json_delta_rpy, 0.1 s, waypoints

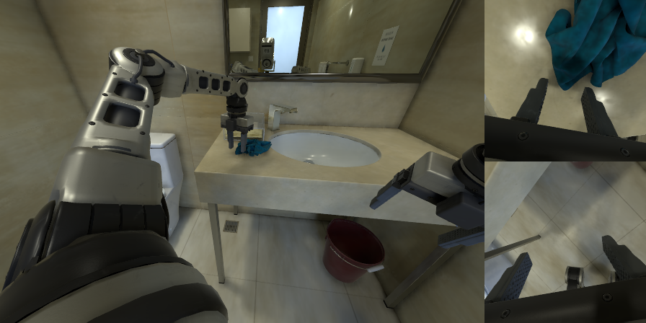R 450 49 870, 21 25 -95, 22 -95 -20, 93. L 431 537 833, -1 0 -100, 34 -94 0, 45. Camera 95 71 1105, 53 68 -51, 79 -61 0

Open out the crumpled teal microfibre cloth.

{"right": {"position": {"x": -20.5, "y": 49.7, "z": -5.1}, "rotation": {"roll": 13.5, "pitch": -16.0, "yaw": 11.2}, "grip": 0.71}, "left": {"position": {"x": -0.7, "y": 0.1, "z": -24.4}, "rotation": {"roll": 0.0, "pitch": -0.1, "yaw": 0.0}}}
